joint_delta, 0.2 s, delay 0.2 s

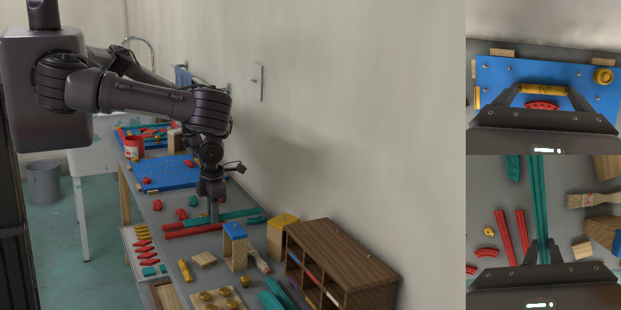R joints 80 22 -107 90 -69 -10 158, 447 -69 74, 0 0 -100, 0 -100 0, 21. L joints 76 50 -117 50 -41 13 101, 580 492 34, 23 0 -97, 0 -100 0, 99. Torso joints 801. Base. Camera 49 -1244 719, 34 87 -34, 93 -36 0

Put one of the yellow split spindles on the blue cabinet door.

R500499500498500501500479 L497497500493501505499511 B500500500
